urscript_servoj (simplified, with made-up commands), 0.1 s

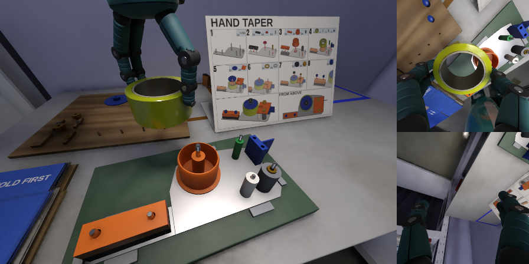R joints 96 86 -66 141 93 -91 8, 344 -250 275, 32 -12 -94, 35 94 0, 126, tips 0 -75 146, 12 74 147, -12 74 147. L joints 74 68 -58 129 -89 92 -18, 340 193 172, 1 -1 -100, -8 -100 1, 94, tips 0 56 146, 12 -55 147, -12 -55 147. Torso joints 487. Base. Head 28 40. Camera 183 40 254, 68 36 -64, 47 -88 0
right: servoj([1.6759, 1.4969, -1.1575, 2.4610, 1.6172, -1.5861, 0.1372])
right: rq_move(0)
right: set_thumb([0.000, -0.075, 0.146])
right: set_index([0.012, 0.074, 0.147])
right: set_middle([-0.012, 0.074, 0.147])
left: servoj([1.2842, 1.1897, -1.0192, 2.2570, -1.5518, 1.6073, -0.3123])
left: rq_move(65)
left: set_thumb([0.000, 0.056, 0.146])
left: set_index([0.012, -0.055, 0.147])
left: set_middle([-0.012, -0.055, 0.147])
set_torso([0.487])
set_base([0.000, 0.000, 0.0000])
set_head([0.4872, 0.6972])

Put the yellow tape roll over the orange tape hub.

right: servoj([1.6752, 1.4975, -1.1576, 2.4613, 1.6170, -1.5849, 0.1365])
left: servoj([1.3709, 1.0317, -1.0348, 2.2699, -1.5302, 1.6668, -0.1313])
left: rq_move(94)
left: set_thumb([0.000, 0.017, 0.141])
left: set_index([0.012, -0.023, 0.145])
left: set_middle([-0.012, -0.023, 0.145])
set_head([0.4872, 0.6956])
